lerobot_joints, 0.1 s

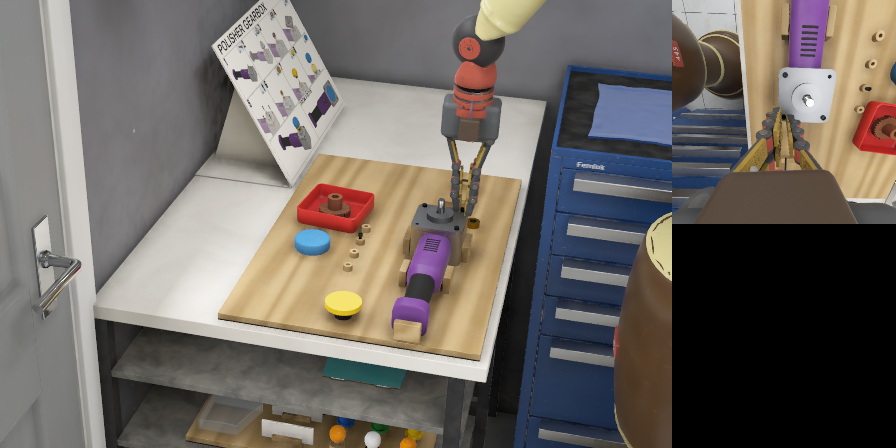R joints 16 3 34 108 0 35 -107, 470 -124 95, 0 0 -100, 100 2 0, 6. Torso joints 258. Base. Camera 385 1549 943, 15 -87 -48, -98 -19 2
{"j1.pos": 15.9, "j2.pos": 2.7, "j3.pos": 34.2, "j4.pos": 107.6, "j5.pos": -0.1, "j6.pos": 35.0, "j7.pos": -107.0, "grip.pos": 5, "t1.pos": 258.2, "forward.pos": 0.0, "left.pos": 0.0, "turn_left.pos": 0.0}

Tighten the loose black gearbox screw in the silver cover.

{"j1.pos": 16.0, "j2.pos": 2.7, "j3.pos": 34.2, "j4.pos": 107.6, "j5.pos": 0.3, "j6.pos": 35.5, "j7.pos": -77.4, "grip.pos": 0, "t1.pos": 258.2, "forward.pos": 0.1, "left.pos": 0.0, "turn_left.pos": 0.0}
